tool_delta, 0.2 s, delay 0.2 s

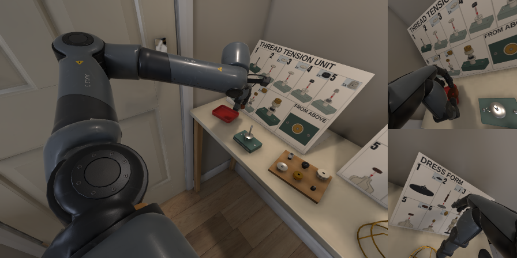R 513 243 155, 0 100 0, 98 0 22, 96, tips 17 -13 122, 29 106 123, 6 107 125, -18 107 121. L 172 363 522, -1 100 -6, -48 -6 -88, 13, tips 17 -26 108, 26 -66 109, 6 -44 68, -13 -41 60. Camera 470, 0 67 74, 100 0 0

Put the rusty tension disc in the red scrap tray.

R500500500 L458463511498502466487t501496499i500503499m500500499r500501499
